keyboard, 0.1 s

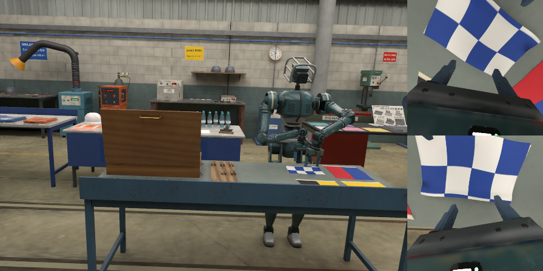R 741 608 2175, -2 99 -12, -96 -5 -28, 84. L 776 606 2042, -9 99 9, 96 6 28, 84. Base. Camera 663, 1 20 98, 100 -3 0

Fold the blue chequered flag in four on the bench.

R> d4 f2 s3 e3 l1 L> a4 f2 e3 l1
